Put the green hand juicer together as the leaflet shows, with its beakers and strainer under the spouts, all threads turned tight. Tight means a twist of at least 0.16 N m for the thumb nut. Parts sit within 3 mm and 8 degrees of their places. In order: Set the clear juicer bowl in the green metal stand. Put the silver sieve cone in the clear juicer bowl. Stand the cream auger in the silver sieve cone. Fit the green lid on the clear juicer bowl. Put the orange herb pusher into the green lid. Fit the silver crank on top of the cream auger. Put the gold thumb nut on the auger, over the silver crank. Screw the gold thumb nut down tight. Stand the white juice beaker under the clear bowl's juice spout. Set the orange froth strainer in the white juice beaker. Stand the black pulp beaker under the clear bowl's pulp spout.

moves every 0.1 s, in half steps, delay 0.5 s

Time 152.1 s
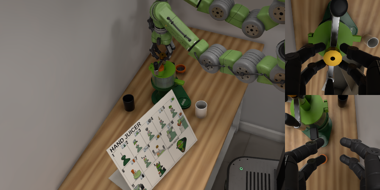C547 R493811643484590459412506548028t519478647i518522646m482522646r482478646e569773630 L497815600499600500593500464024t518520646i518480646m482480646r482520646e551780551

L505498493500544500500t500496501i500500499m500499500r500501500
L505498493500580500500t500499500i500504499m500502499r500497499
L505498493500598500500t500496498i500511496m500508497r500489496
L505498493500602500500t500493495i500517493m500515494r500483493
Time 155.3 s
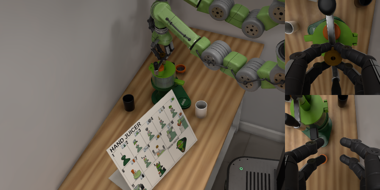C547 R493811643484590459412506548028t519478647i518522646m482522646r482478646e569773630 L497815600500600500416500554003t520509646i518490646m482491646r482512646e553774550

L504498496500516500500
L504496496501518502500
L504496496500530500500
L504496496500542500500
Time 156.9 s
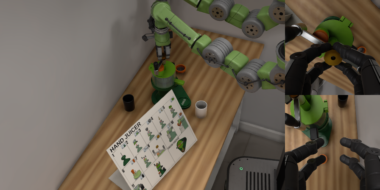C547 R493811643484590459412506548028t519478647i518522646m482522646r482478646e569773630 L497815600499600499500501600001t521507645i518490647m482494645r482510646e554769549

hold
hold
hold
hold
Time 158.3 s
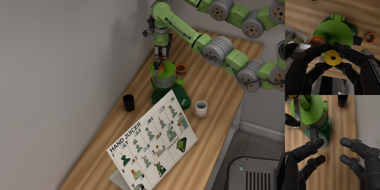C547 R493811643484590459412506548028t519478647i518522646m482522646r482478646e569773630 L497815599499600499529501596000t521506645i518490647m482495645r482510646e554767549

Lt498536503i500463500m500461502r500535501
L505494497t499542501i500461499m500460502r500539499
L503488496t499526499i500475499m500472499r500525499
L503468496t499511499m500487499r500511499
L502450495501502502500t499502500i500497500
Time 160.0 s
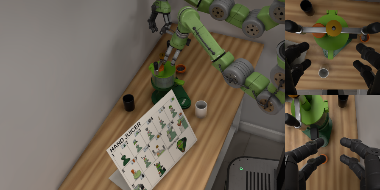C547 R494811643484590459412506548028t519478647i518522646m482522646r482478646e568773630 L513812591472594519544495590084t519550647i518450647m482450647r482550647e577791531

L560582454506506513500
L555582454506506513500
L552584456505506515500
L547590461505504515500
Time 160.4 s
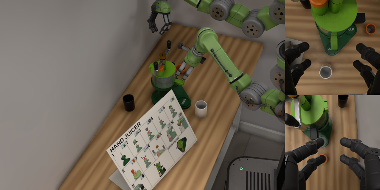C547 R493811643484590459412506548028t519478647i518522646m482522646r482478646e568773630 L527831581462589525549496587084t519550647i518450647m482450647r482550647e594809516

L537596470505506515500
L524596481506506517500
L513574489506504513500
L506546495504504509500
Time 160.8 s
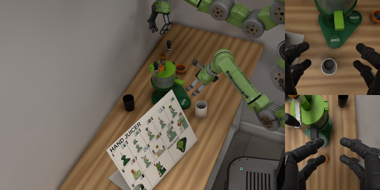C547 R494811643484590459412506548028t519478647i518522646m482522646r482478646e568773630 L537846573455584530553497585084t519550647i518450647m482450647r482550647e610820497

L502520499
hold
hold
hold
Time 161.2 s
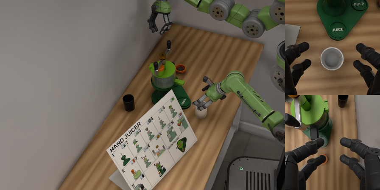C547 R494811643484590459412506548028t519478647i518522646m482522646r482478646e568773630 L542865568448578535556499583084t519550647i518450647m482450647r482550647e620824484

hold
hold
L498500501
L496500502
hold
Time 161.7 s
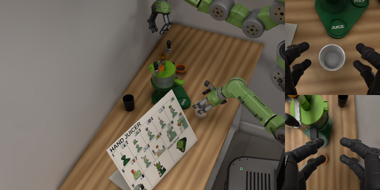C547 R493811643484590459412506548028t519478647i518522646m482522646r482478646e568773630 L542867569447577536557500582084t519550647i518450647m482450647r482550647e620825483

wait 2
L503524496t500495500i500504500m500504500r500496500
L503548496500498500500
L503554496i500505500m500504500r500496500
L504546498i500505500m500505500r500496500
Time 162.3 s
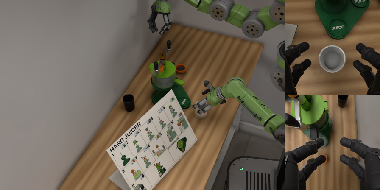C547 R493811643484590459412506548028t519478647i518522646m482522646r482478646e568773630 L541867569447577536557500582084t519550647i518450647m482450647r482550647e620825484

L502532499t500499500i500505500r500495500
L502518499t500499500i500505500m500505500
Lt500497500i500505500m500505500r500495500
Lt500496500i500505500m500505500r500495500
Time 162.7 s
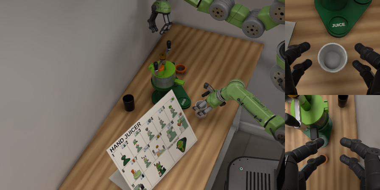C547 R494811643484590459412506548028t519478647i518522646m482522646r482478646e568773630 L541874569447577536556500583077t519546647i518453647m482453647r482547647e620826484

Lt500496500i500505500m500505500r500495500
Lt500495500i500505500m500505500r500495500
Lt500495500i500505500m500505500r500495500
Lt500495500i500505500m500505500r500495500
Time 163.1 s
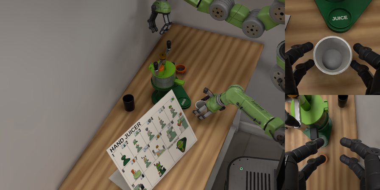C547 R493811643484590459412506548028t519478647i518522646m482522646r482478646e568773630 L541880569447577536556500583070t519544647i518459647m482458647r482543647e620827484

Lt500495500i500505500m500505500r500495500
Lt500495500i500505500m500505500r500495500
Lt500495500i500505500m500505500r500494500
Lt500495500i500501500m500500499r500499500
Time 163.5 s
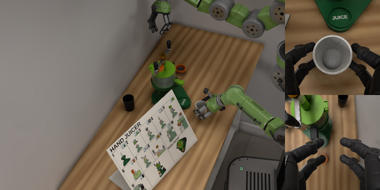C547 R494811643484590459412506548028t519478647i518522646m482522646r482478646e568773630 L541880569447577536556500583059t519539647i518464647m482464647r482537647e620827484

Lt500498499i500504499m500504499r500496499
Lt500494498i500511497m500511497r500489497
Lt500490497i500518495m500518496r500483496
L502496499t500488497i500519495m500520495r500481495
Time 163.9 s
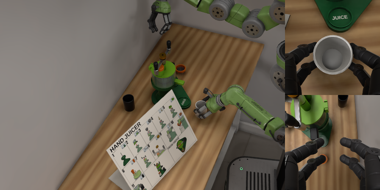C547 R493811643484590459412506548028t519478647i518522646m482522646r482478646e568773630 L541880569447577536556500583047t519533647i518469647m482468647r482533647e620827484

L502480499
L501464502m500518496
L491466522499500498500
L479476544498500496500
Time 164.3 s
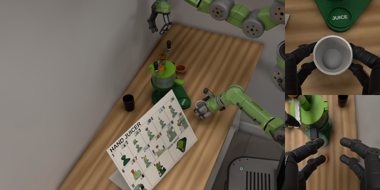C547 R493811643484590459412506548028t519478647i518522646m482522646r482478646e568773630 L541880569447577536556500583044t519530646i518471646m482469646r482531647e620827484

L476488546498500496500
L475496535
L456498538
L437498543
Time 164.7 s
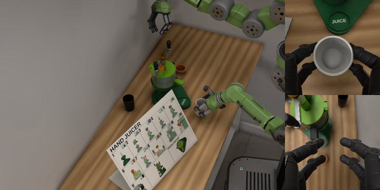C547 R494811643484590459412506548028t519478647i518522646m482522646r482478646e568773630 L541875571447577536556500583043t519530646i518471646m482470646r482531647e619826485

L436496541
L449498532
L466496521
L481498512
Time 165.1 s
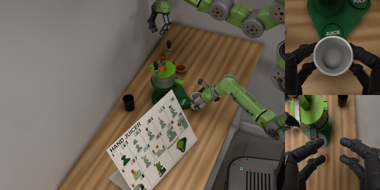C547 R493811643484590459412506548028t519478647i518522646m482522646r482478646e568773630 L534874580449578535556500583043t519530646i518471646m482470647r482531647e611827496

L493498504
hold
hold
hold
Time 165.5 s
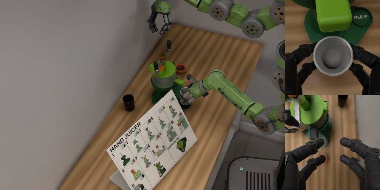C547 R493811643484590459412506548028t519478647i518522646m482522646r482478646e568773630 L522873588449578535556500583043t519530646i518471646m482470647r482531647e603827506

L501500497
L501504497
L501508497497500499500
L501508497
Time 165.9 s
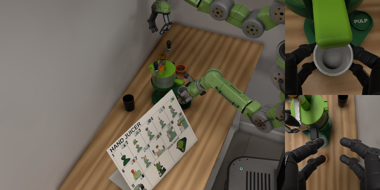C547 R494811643484590459412506548028t519478647i518522646m482522646r482478646e568773630 L521873589448578535556500583043t519530646i518471646m482470647r482531647e602827507

L501506497
L501506497
L501506497
L501504497
hold
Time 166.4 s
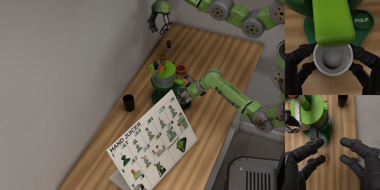C547 R493811643484590459412506548028t519478647i518522646m482522646r482478646e568773630 L521875588449579534556500583043t519530646i518471646m482470647r482531647e602827507

hold
R524528504514492502500t500499500i500502500m500501500r500499500 Lt500490498i500515496m500516496r500483496
R546558511526482503500t500493500i500507500m500507500r500493500 Lt500496500i500507499m500507499r500492499
R557574512530478503500t500488500i500512500m500513500r500487500 Lt500501500i500500501m500499500r500501500
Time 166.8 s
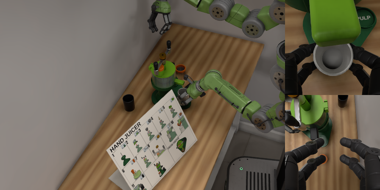C547 R493811643484590459412506548028t519478647i518522646m482522646r482478646e568773630 L521876588449579534556500583043t519530646i518471646m482470647r482531647e602827507

R555572512532478502500t500484500i500516500m500517500r500483500 Li500499500
R555580511530478498500t500483500i500518500m500518500r500482500 Lt500501500i500499500m500499500r500501500
R553586507531476496500t500487500i500515500m500514500r500486500 L502500499t500502500i500498499m500498500r500502500
R551592504531476496500t500492500i500509500 L504500498t500504500i500497500m500496500r500504500
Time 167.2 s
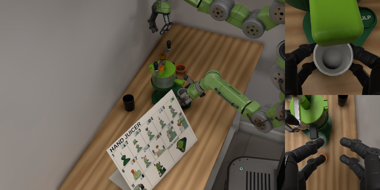C547 R498817645485593466410501543032t519476647i518524646m482523647r482477647e572778628 L520877588449579534556500583043t519530646i518471646m482470647r482532647e602827507

R549596500530476494500e546560459 L504498496t500510500i500488500m500490500r500509500
R545600496530478492500e543552461 L508496494t500510500i500488500m500489500r500509500
R538602490530480492500 L513496489m500492500
R526606489529480490500 L533492477
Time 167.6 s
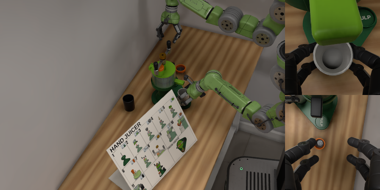C547 R509834648489598486404493526071t519456647i518543647m482543647r482457647e582791620 L521877588449579534556500583048t519533646i518469647m482468647r482534647e602827507

R514602493526480489500 L553488462
R506576495519486493500 L562486458
R503546496512492496500 L563488457502500499500
R501520497506496499500 L565486452503496492500
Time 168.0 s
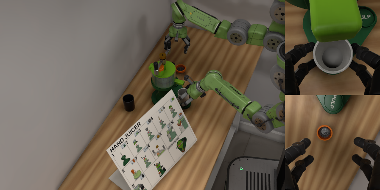C547 R518853649494600504401494510078t519453647i518547647m482546647r482454647e591803612 L522876588449579534556500583068t519542646i518458647m482458647r482542647e603828506

L568486444504490485500
L557486431504488482500
L543490420504488482500
L528492412504488485500
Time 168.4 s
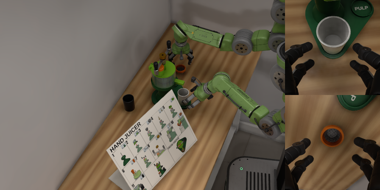C547 R520872648499598519400499498078t519453647i518547647m482547647r482453647e593811608 L532874580449579534556500583071t519544646i518456647m482456647r482543647e612827495

L519494408502490486500
L514496408502490486500
L512494411503490487500
L508496431502492490500
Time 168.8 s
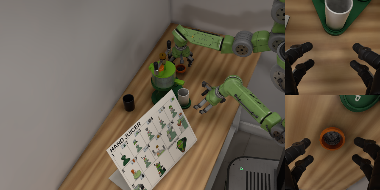C547 R520874648499598521400500497078t519453647i518547647m482547647r482453647e593811608 L545871568455583534550492586071t519544646i518456647m482456647r482543647e621824483

L505498457
L503498479499498498500
hold
hold
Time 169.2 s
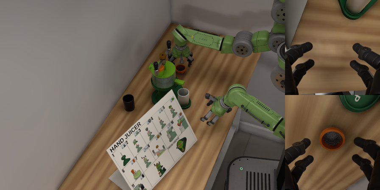C547 R520874648499598521400500497078t519453647i518547647m482547647r482453647e593811608 L549870548461586533542485589072t519544646i518456647m482456647r482543647e634820479

hold
hold
R504518500t500503500i500497500m500497500r500503500
R503536501t500505500i500495500m500495500r500505500
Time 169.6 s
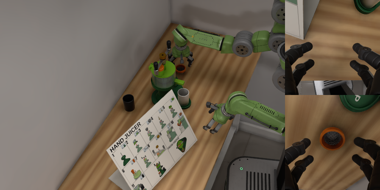C547 R520874648499598521400500497078t519453647i518547647m482547647r482453647e593811608 L550870540464587532539483590072t519544646i518456647m482456647r482543647e639818480

R502542499
R502534499t500505500i500495500m500495500r500505500
R502524499t500505500i500495500m500495500r500505500
R502514499t500505500i500495500m500495500r500505500
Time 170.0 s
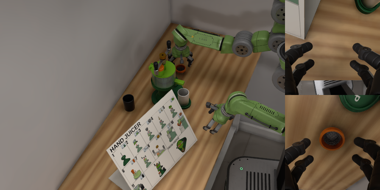C547 R520874648499598521400500497078t519453647i518547647m482547647r482454647e593812608 L550870540464587532539483591072t519544646i518456647m482456647r482543647e639818480

R502506499t500505500i500495500m500495500r500505500
Rt500505500i500495500m500495500r500505500
Rt500505500i500495500m500495500r500505500
Rt500505500i500495500m500495500r500505500
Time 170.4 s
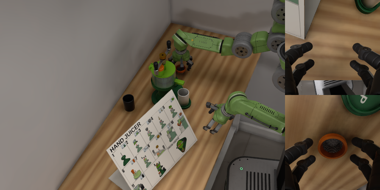C547 R520882648499598521400500497066t519459647i518541647m482541647r482459647e593814608 L550870540464587532539483591072t519544646i518456647m482456647r482543647e639818480

Rt500505500i500495500m500495500r500505500
Rt500505500i500495500m500495500r500505500
Rt500501500i500495500m500499500r500505500
Rt500503499i500496499m500496499r500504499
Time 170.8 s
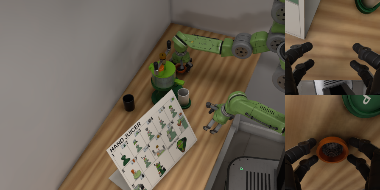C547 R520884648499598521400500497052t519466647i518535647m482535647r482466647e593814608 L550870540464587532539483591072t519544646i518456647m482456647r482543647e639818480

Rt500508498i500490498m500489498r500510498
Rt500512497i500484496m500482496r500516496
Rt500512497i500483495m500481495r500518495
R502494499
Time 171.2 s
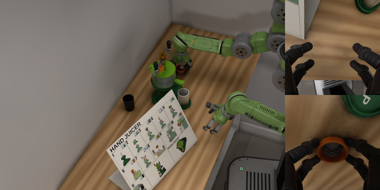C547 R520884648499598521400500497045t519470647i518531647m482532647r482469647e593814608 L550870540464587532539483591072t519544646i518456647m482456647r482543647e639818480

R502478499
R502460499500498500500m500483496
R503448501500484500500
R506446495498472501500
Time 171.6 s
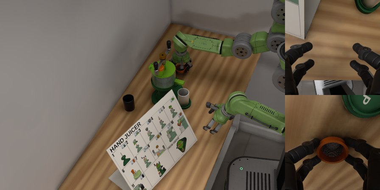C547 R520884648499598521400500497042t519471646i518529647m482530647r482470647e593814608 L550870540464587532539483591072t519544646i518456647m482456647r482543647e639818480

R521452467498472501500
R538460436498476501500
R546468417500480500500
R546474410500484500500
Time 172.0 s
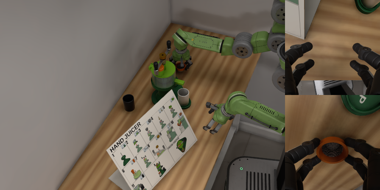C547 R520875648497598520401499489042t519471646i518529646m482530646r482470647e594813608 L550870540464587532539483591072t519544646i518456647m482456647r482543647e639818480

R545480406500488500500
R541482403497490499500e554494473 L500500500e500502500
R537484403497490499500e549492478
R532484403498488501500e543492483 Le500500500
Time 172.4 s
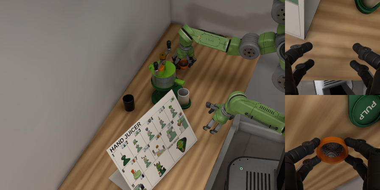C547 R528867635493598519404498472042t519471646i518529646m482530646r482470647e604813602 L550870540464587532539483591072t519544646i518456647m482456647r482543647e639818480

R529484402500488500500
R524484401500490500500
R512486398498490501500
R500488397497488499500
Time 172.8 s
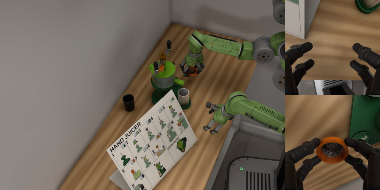C547 R535864617491598518406498466042t519471646i518529646m482530646r482470647e616812596 L550870540463587532539483591072t519544646i518456647m482456647r482543647e638818480

R484490401499486498500
R473494406499484498500
R478496428499478498500
R487498457499470498500
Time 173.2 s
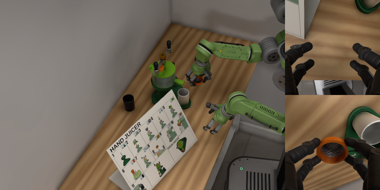C547 R539860596489598518409497458042t519471646i518529646m482530646r482470647e622812594 L550870540463587532539483591072t519544646i518456647m482456647r482543647e638819480

R496500484498466496500
R499500498498466496500
R500498504499474498500
R496498509500484500500
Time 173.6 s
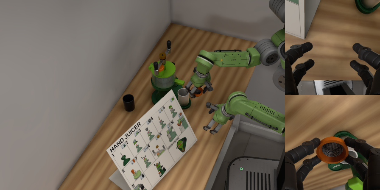C547 R535859577488598517415499447042t519471646i518529646m482530646r482470647e615811590 L550870540464587532539483591072t519544646i518456647m482456647r482543647e638819480

R471498530
R445500552
R440500555
R451500545
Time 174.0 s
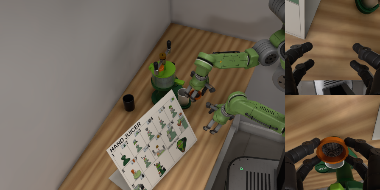C547 R534859575487598513430500429042t519471646i518529646m482530646r482470647e615811590 L550870540464587532539483591072t519544646i518456647m482456647r482543647e638819480

R469498531
R485498519
hold
R501498502
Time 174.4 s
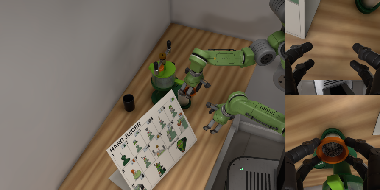C547 R525859584487598513432500427042t519471646i518529646m482530646r482470647e608810590 L550870540463587532539483591072t519544646i518456647m482456647r482543647e638818480

hold
hold
hold
hold
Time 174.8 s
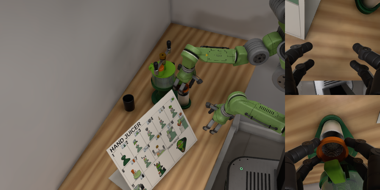C547 R520859588487598513432500427042t519471646i518529646m482530646r482470647e604810591 L550870540464587532539483591072t519544646i518456647m482456647r482543647e638818480

hold
R503500501
hold
hold
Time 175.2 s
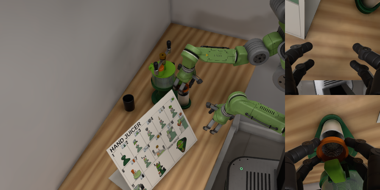C547 R520859588486598513432500427042t519471646i518529646m482530646r482470647e604810591 L550870540464587532539483591072t519544646i518456647m482456647r482543647e638819480

hold
R503502501
R504506500501498502500
R504508500
R504510498503500501500
R502510499
R502510499
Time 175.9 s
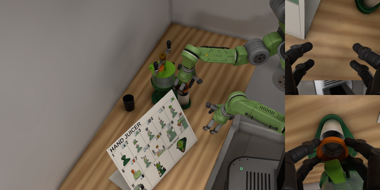C547 R520860589486598513432500427042t519471646i518529646m482530646r482470647e604810591 L550870540464587532539483591072t519544646i518456647m482456647r482543647e638819480

R503512501
R503512501
R502510499
R502510499
